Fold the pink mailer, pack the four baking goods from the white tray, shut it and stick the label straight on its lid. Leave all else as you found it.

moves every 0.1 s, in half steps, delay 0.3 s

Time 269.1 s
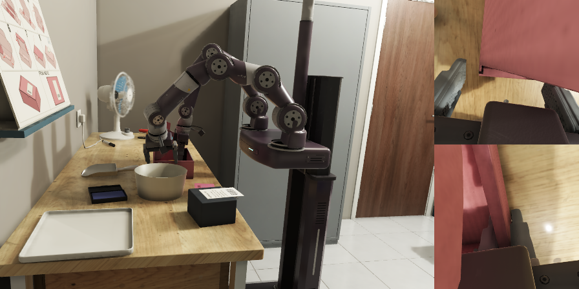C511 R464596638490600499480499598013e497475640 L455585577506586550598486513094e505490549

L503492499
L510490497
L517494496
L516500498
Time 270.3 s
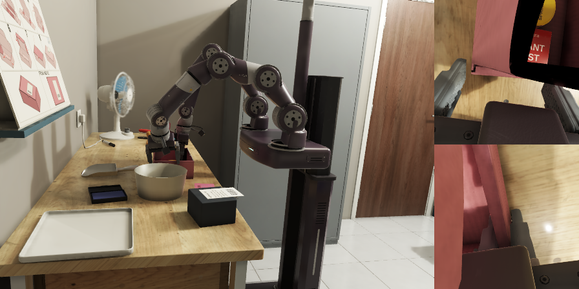C511 R464596638490600499480499598013e496475640 L457585577506586551598485513094e506489549

R500430500 L503508499
R499412502
R498410510
R491412529
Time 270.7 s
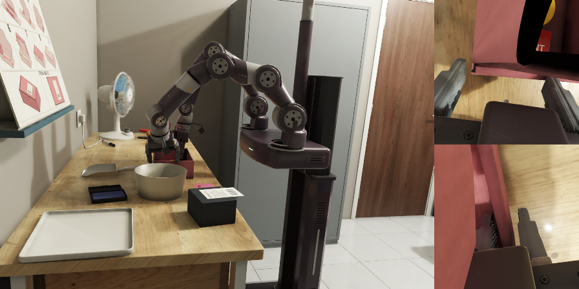C511 R464589638490599499480499598028e501470640 L457585577507586551598485513094e506490549

R486418544
R489448534
R494478515
R499496502
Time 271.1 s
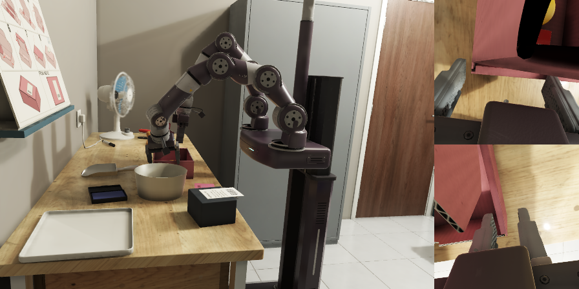C511 R462571643490599499480499598028e513461644 L457585577507586551598485513094e506490549

hold
hold
hold
R472462496498500510472
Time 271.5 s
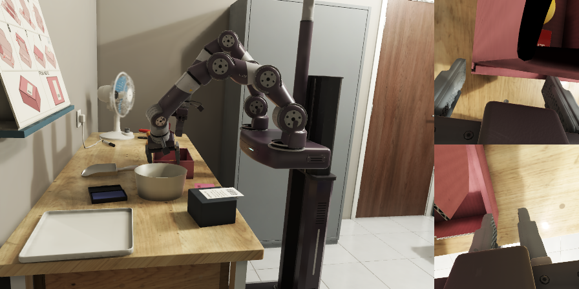C511 R461569645490600499480499598028e514460644 L457585577507586551598485513094e506490549

R440426490496500522500
R426406487494500528500
R426406487493502529500
R426408487494502528500
R423414483493500523500
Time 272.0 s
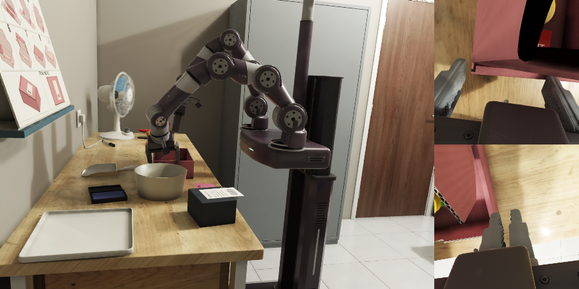C511 R456562644483599498480498598000e517459644 L457585577507586551598485513094e506490549

R417424475496500516500
R420438463
R443458436499500504500
R477476410
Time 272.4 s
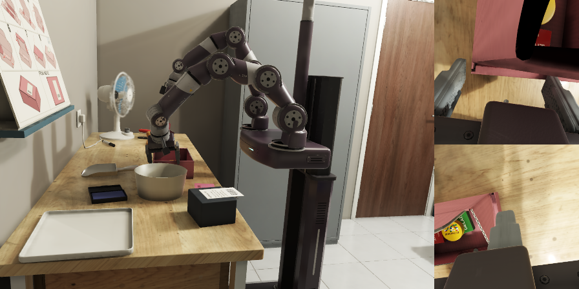C511 R440543642465594494481499598000e521456644 L457585577506586551598485513094e506490549

R506488395
R524498392
R531502392
R532502392500498500500
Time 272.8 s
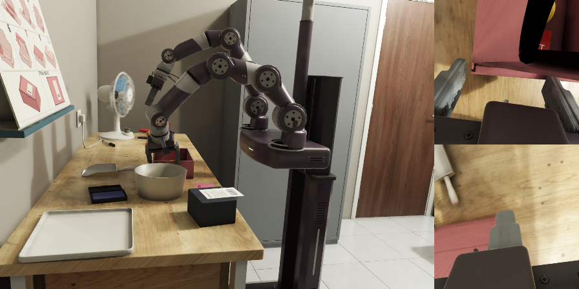C511 R428533627462592493481499598000e515458638 L457585577507586551598485513094e506490549

R532500392
R537500396
R550504425499500497500
R562506460500500496500
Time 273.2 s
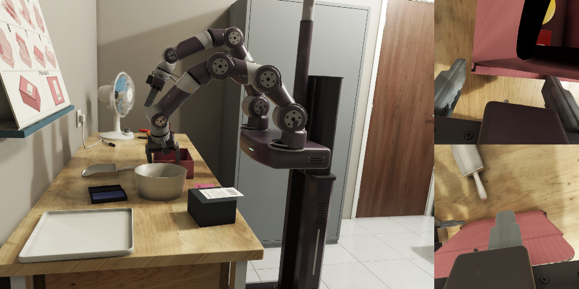C511 R433533604462592494481499598000e517458630 L457585577507586551598485513094e506490549

R570506490500500494500
R574506507501500492500
R577512517502500490500
R577518517502500490500
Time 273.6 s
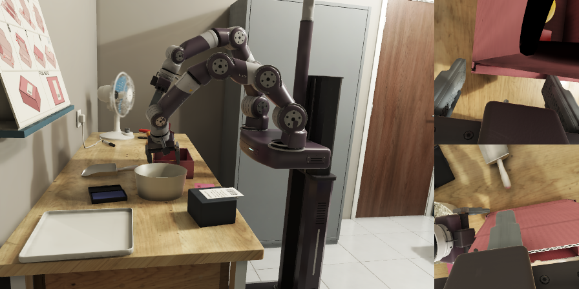C511 R443534591463593494481499598000e522457627 L457586577507586551598485513094e506490549

R575522516501500487500
R573526515501500485500
R569534516504500484500
R565540514504500484500
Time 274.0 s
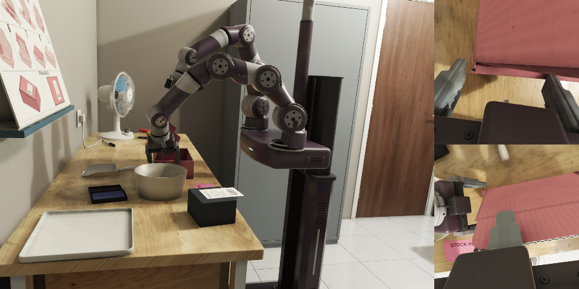C511 R457536593467594495481499598000e529455630 L457586577507586551598485513094e506490549

R565544514504500484500
R560542512503500486500
R537528510
hold
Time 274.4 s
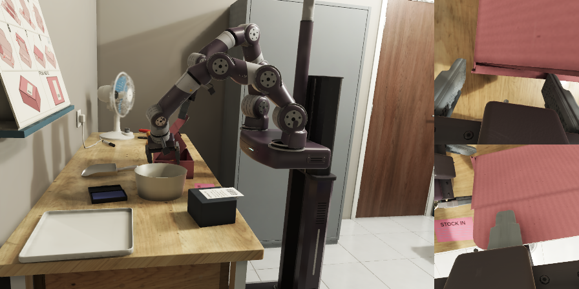C511 R471543596477597496481499598000e533453632 L457586577507586551598485513094e506490549

R502500501
hold
R506502500
R520524503500500496500
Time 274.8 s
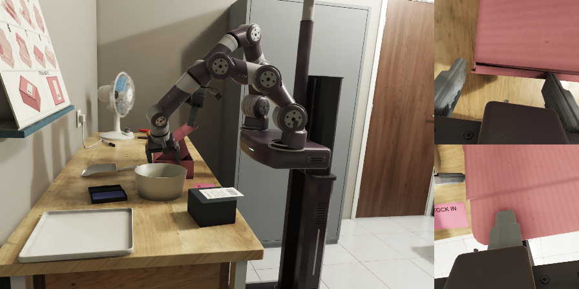C511 R479549598483598498481499598000e534454633 L457586577507586551598485513094e506490549

R536548507501500492500
R544560508502500490500
R542562507502500490500
R536562507502500490500
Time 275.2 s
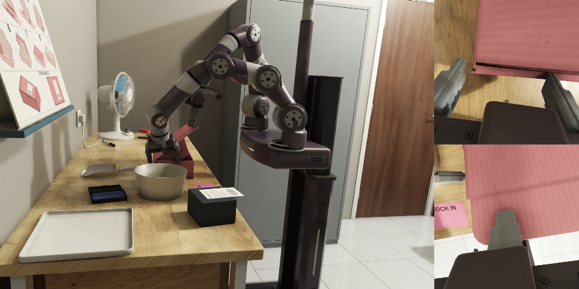C511 R480551598484599497481499598000e534454632 L457586577507586551598485513094e506490549

R529562507502500490500
R524562505502500490500
R519558505501500492500
R512536502502500494500
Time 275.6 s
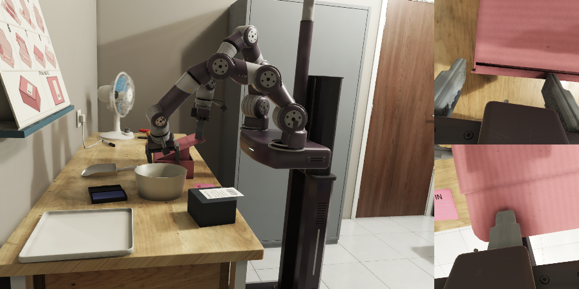C511 R488564599491600499481499598000e530456629 L457586577507586551598485513094e506490549

R506512502501500498500
hold
hold
R505528498501500498500
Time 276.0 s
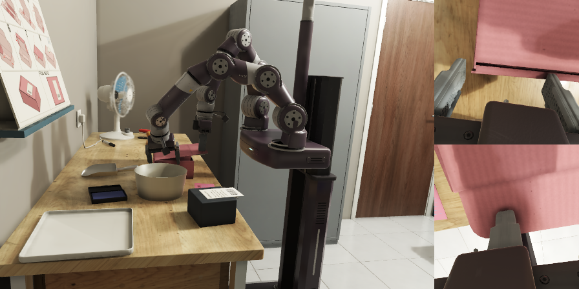C511 R491575600497600500481499598000e524461623 L457586577507586551598485513094e506490549

R508558495501500496500
R509572493500498496500
R508568495500498496500
R509566499
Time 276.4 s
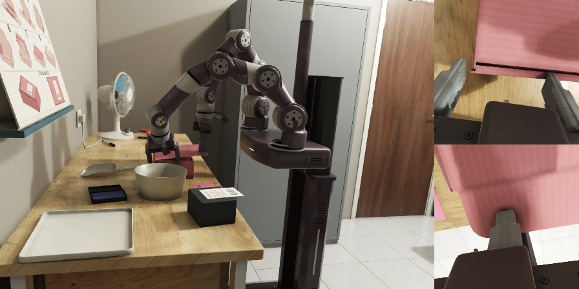C511 R492577599497600500481499598000e522462622 L457585577506586551598485513093e506490549

R504560500
R498538499
hold
hold
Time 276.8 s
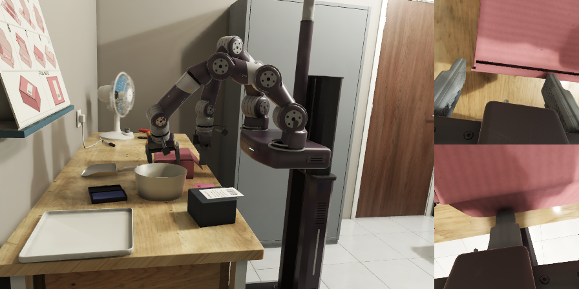C511 R494593599501600501480499598000e513472613 L457586577506586551598485513093e506490549

hold
R489480494499498502500 L501506503
R480460490500496500500 L501508503
R474448490
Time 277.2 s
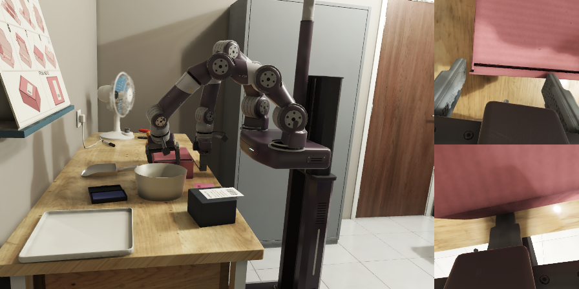C511 R493596598501600501480499598000e511473613 L457586577506586551598485513094e506490549

R474446490
R476446491
R478448491
R485466494499500502500
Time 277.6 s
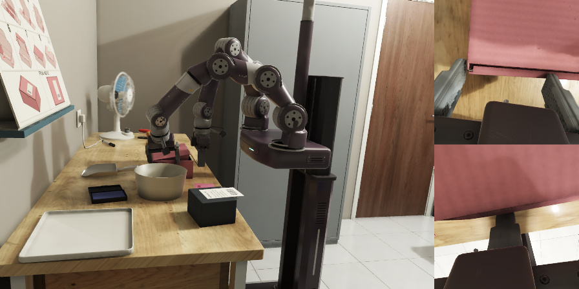C511 R491590597501600501478499598000e513470615 L457586577506586551598485513094e506490549

hold
R498496499
hold
R496496499499500502500
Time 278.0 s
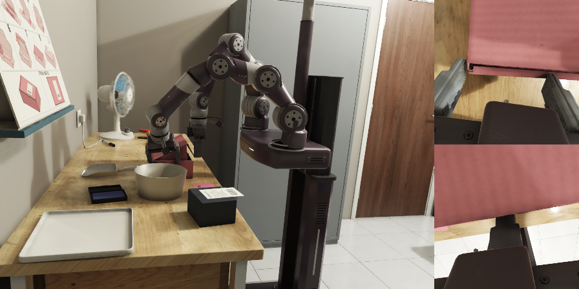C511 R487581596501600501478499598000e516466618 L457586577506586551598485513094e506490549

R489486496498500506500
R477476493496500509500
R471482493495500518500
R469494492496500522500
R479506494495500518500
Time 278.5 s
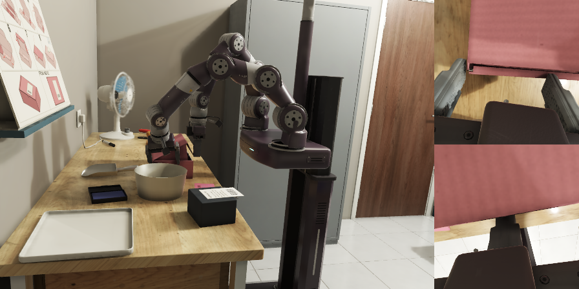C511 R486580596499600501478499598000e517465619 L457586577507586551598485513094e506490549

R489514496496500509500
R498522499498500506500
R500520500
R500512500
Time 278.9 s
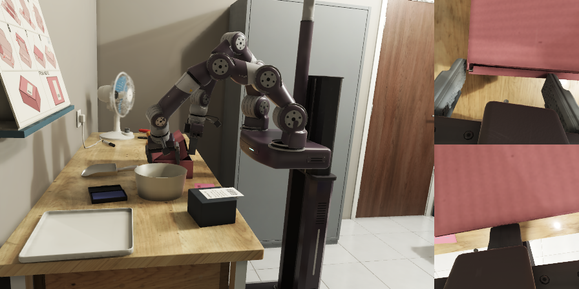C511 R480578595488599498479499598000e518464620 L457586577506586551598485513094e506490549

hold
hold
R500506500
R499508502 L502506501
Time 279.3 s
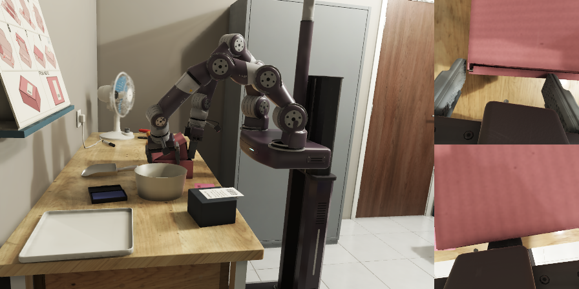C511 R480582594485599497479499598000e517466618 L457586577506586551598485513094e506490549

L499496497
L497482492
Re497504497 L495462485498494499500e507468492
L498448478500486496500
L501448475499478491500
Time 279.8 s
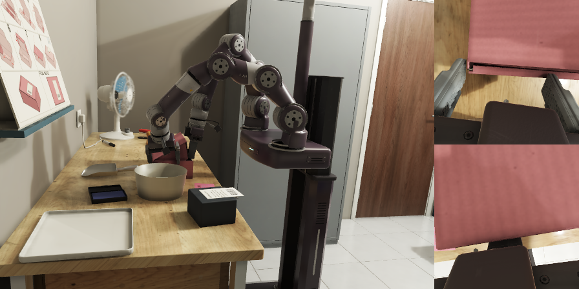C511 R480582594485599497479500598000e517466618 L457584577506586550598486513094e506489548

L502456477499474487500
L503474486500482489500
L501490496500492496500
hold
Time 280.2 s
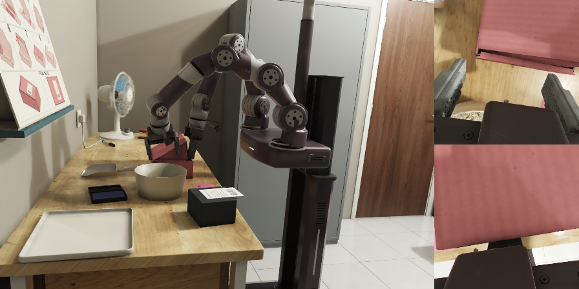C511 R480582594485599497479500598000e517466618 L457574572504586550594480527094e509481546

hold
L502500501
hold
L501492503498486493460
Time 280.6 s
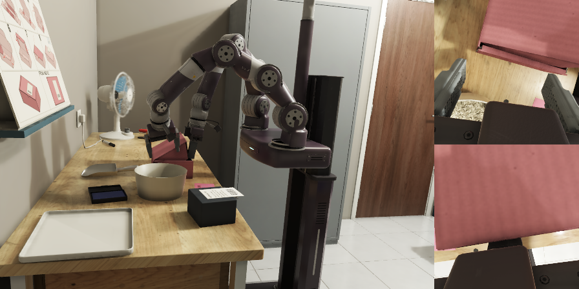C511 R480582594485599497479500598000e517466618 L457573571504586550593479530094e509480546

L500480504498460482460
L502470507499440474460
L499466508499434470460
L499470515499432468460
L496482528499432468479
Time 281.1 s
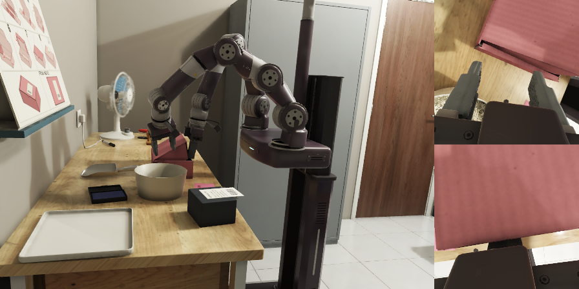C511 R480582594485599497479500598000e517466618 L457571572502587550584472546049e510478546

L496498544499432468500
L496512556499434470500
L502524552498446476500
L513536533499470487500
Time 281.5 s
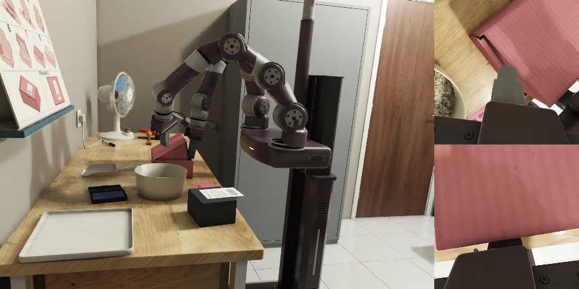C511 R480582594485599497479500598000e517466618 L456566577497588548538457582000e514473550

L521540512
L522538504
L516530502
L508516501
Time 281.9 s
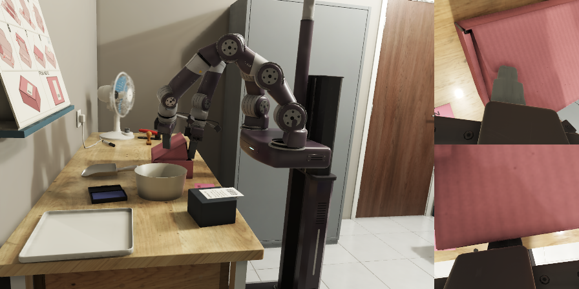C511 R480582594485599497479500598000e517466618 L458573585495589546511455588000e513475554

R500502500
R502490501 L504506500501500498500
R512478502 L504506500
R528472506500500500500 L504508500
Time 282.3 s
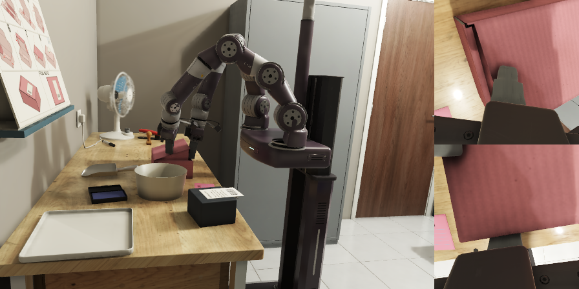C511 R480582595485599497478500598000e517466618 L460576585494588546512455588000e513475554

R534470517501500496500 L506508500
R523468536503500493500 L508512501
R509466550502500490500 L508518501
R502464556502502490500 L506520502
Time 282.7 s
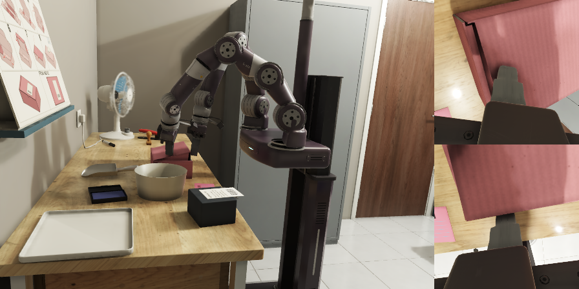C511 R485578596486599498478499598000e522463621 L460577585495588547511454588000e512476554

R502464556502502490500 L504520501
R504464557504500491500 L504518501
R504470546503500493500 L504516500
R503482527502500494500
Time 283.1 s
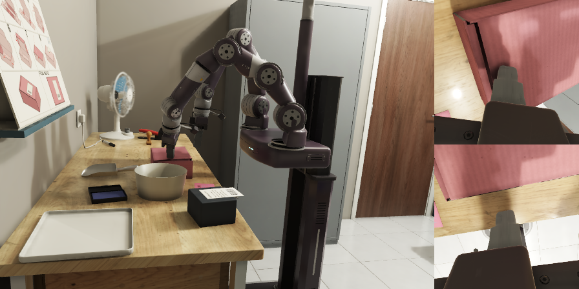C511 R486571606492600498479500598000e525459627 L461581585495588547511454588000e511477554

L504508500
hold
R503500499
hold
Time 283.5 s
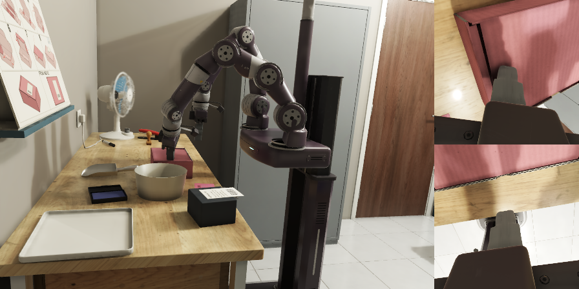C511 R486567613497600499479500598000e528456633 L461582585495588547511454588000e510479554

hold
hold
R502500501
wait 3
L510476495498500499500
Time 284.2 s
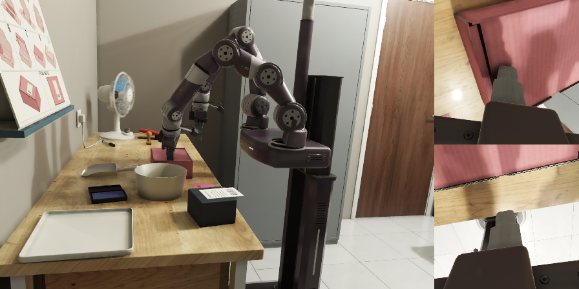C511 R486567613497600500479500598000e527456633 L461583585495588547511454588000e510479554

L517446489
L516424485497498501500
L518426486498498499500
L512450490
hold
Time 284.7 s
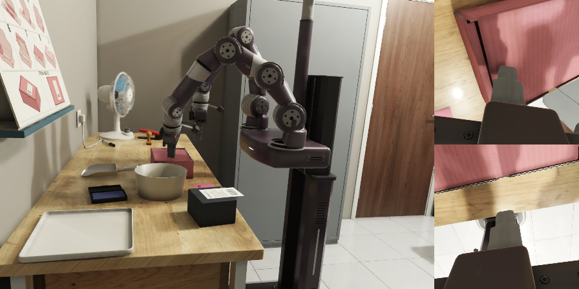C511 R486567613497600500479500598000e527456633 L463578584495588546511454588000e513475554

hold
hold
hold
hold
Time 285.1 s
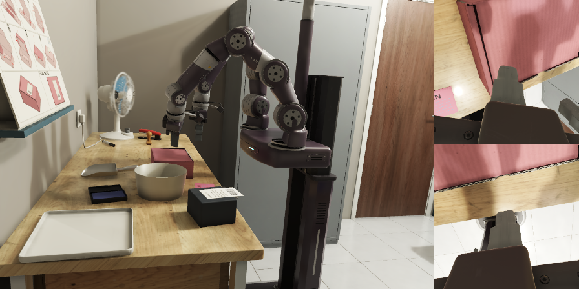C511 R486567613497600500479500598000e527456633 L465568582495589545510455589000e519469553

L504496501
hold
hold
hold
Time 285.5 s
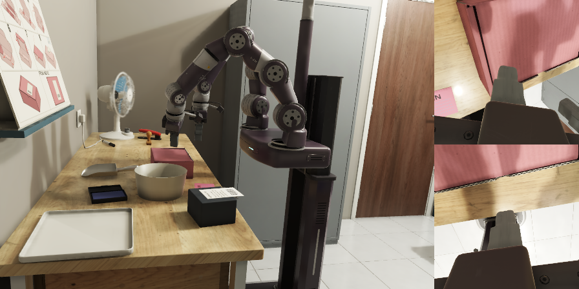C511 R486567613497600500479500598000e528456633 L465568582495589546510455589000e519469553

L502498501 B497500500
B487500500
R504498500 B473500499
B459500499
B448500499
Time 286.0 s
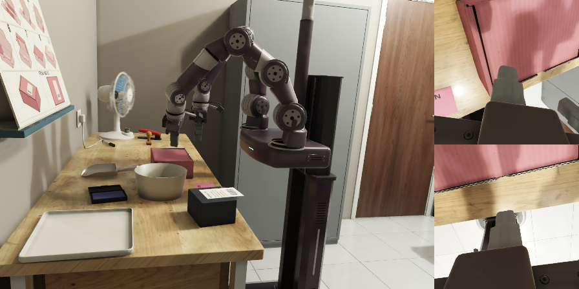C511 R486567613497600500479500598000e528456633 L465568582495589546510455589000e520469553

B440500500
B437500500
B438500499
B442500499
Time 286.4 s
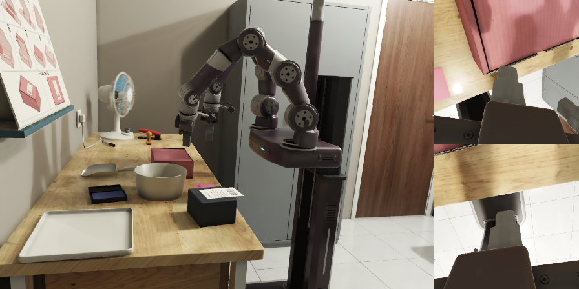C511 R504567617497600500479500598000e550456638 L483567587495589546511455589000e541468558

B450500499
B461500500
B474500500
hold
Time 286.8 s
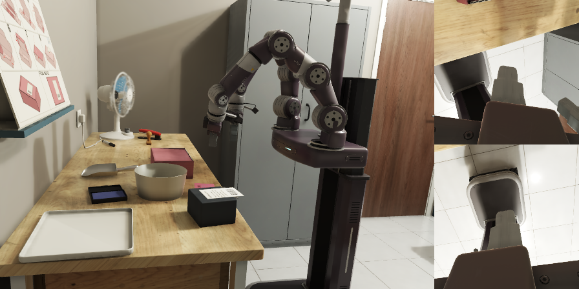C511 R529567623497600500479500598000e572456643 L508567592495589546511455589000e564469563

hold
hold
hold
hold
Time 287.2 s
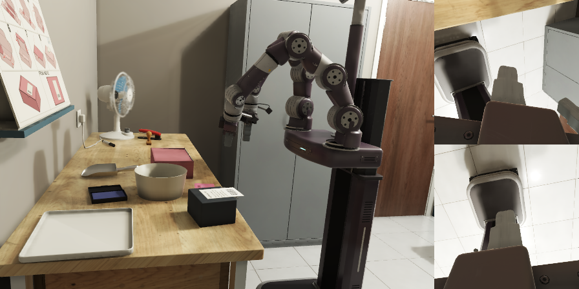C511 R539567625496600500479500598000e579456644 L518567594494589545511455589000e571469564

hold
hold
hold
hold
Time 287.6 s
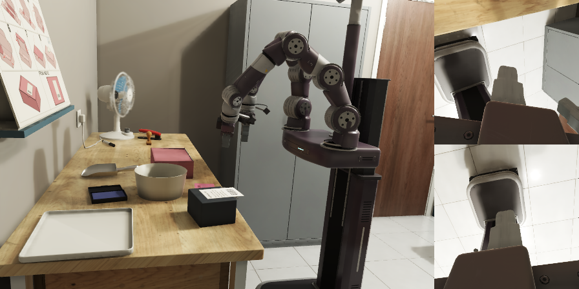C511 R537567625497600500479500598000e579456644 L516568594495589546511455589000e571469564

L501500496499500502500
L501506481493500506500
L494518453487500512500
L489530417475502520500
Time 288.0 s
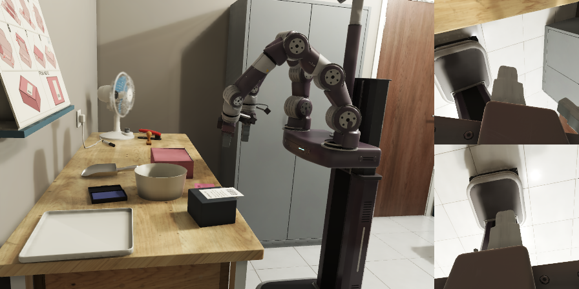C511 R537567625497600500479500598000e579456644 L516568594495589546511455589000e571469564

L487540382463504529500
L492542352452508535500
L503538330443512538500
L515528315433518536500
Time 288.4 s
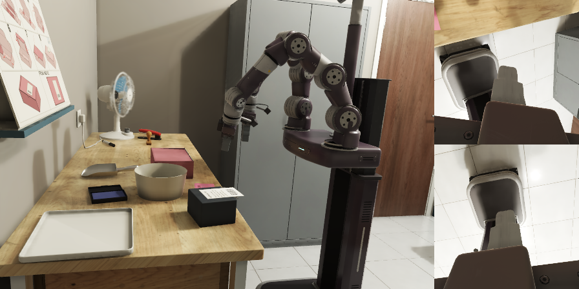C511 R537567625497600500479500598000e579456644 L514572582485593535516468593000e572469561

L526512313425522534500
Re500498500 L538496322422524530500e531502465
L550484339422526526500e528502466
Re500498500 L560474358421524521500e529506468
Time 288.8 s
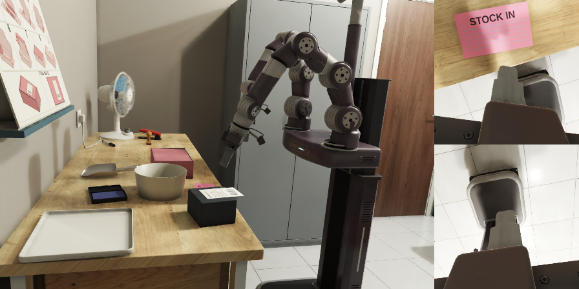C511 R537567625497600500479500598000e579456644 L514579546462593500529512595000e577469553

Re498498499 L558462387425522516500e529506475
L554458416434518511500
L548458441443516508500
L540462462455512506500
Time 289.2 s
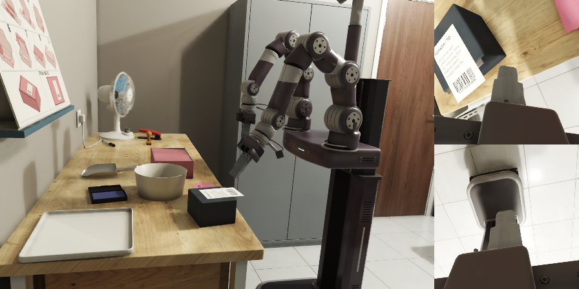C511 R537567625497600500479500598000e579456644 L522577518445577468537558573000e582469548

L528470476466508504500
L516482487480504501500
L508494497
hold
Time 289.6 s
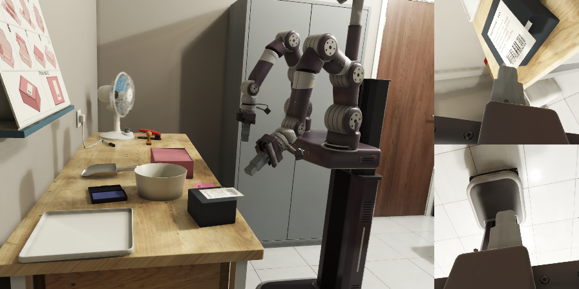C511 R537567625497600500479500598000e579456644 L531569504434555449539583540000e587470544

L502498501
hold
L500502500496502505524
L494520500489510517500
L489540500483518528500
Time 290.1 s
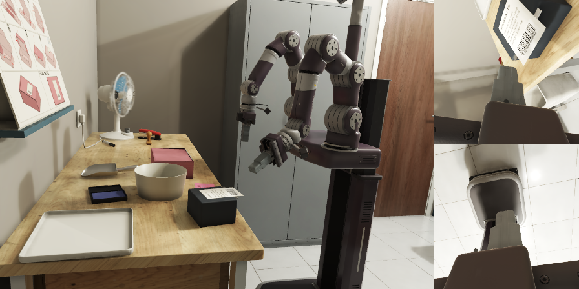C511 R537567625497600500479500598000e579456644 L533567503433551446539586532000e588470543

L487550501478524535500
L487552501477524538500
L485548501477524538500
L481540499479522537500
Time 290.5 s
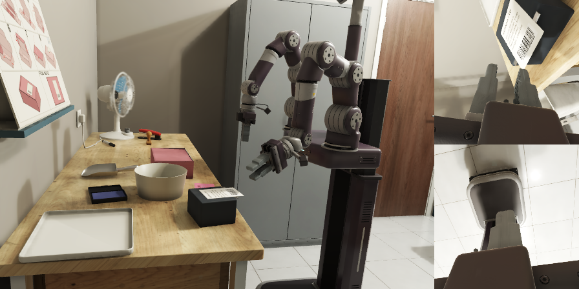C511 R537567625497600500479500598000e579456644 L531572502423536448530593521024e581486534

L474526494484518530500
L469512490490514522500
L466502487
L470498489497502503500
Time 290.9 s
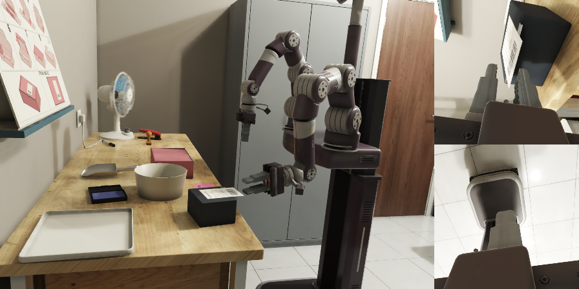C511 R537567624497600500479500598000e579456644 L527582502409507458506600504024e578511523

L483498494
hold
hold
hold
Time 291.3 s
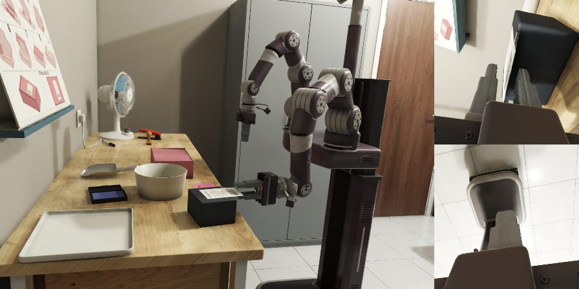C511 R537567624497600500479500598000e579456644 L520583499407499462499600500024e576514522

L501498503500500500476
hold
hold
L502496501
